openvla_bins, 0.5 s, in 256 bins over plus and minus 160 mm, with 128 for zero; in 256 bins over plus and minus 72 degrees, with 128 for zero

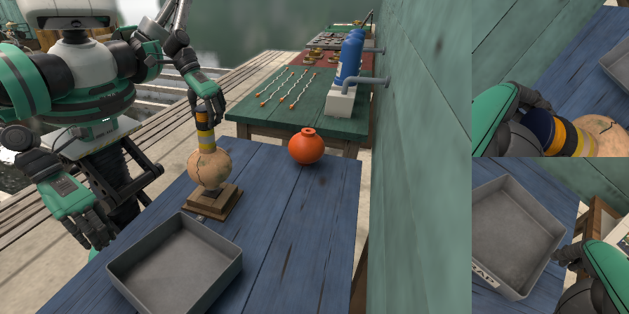R -318 153 585, -3 83 56, 86 31 -41, 96, tips 15 -12 123, 21 106 124, 4 106 125, -13 107 122, -28 104 102. L -90 -105 761, 3 84 54, -75 -34 57, 44, tips 15 -16 124, 21 -76 126, 4 -75 125, -12 -69 122, -28 -71 109. Base. Camera 1335, -3 -85 -53

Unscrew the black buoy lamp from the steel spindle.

128 128 128 128 128 128 255 128 128 128 128 128 128 128 128 128 128 128 128 128 128 128 131 127 127 124 41 72 78 128 128 128 128 128 128 128 128 128 128 128 128 128 128 128 128 128 128
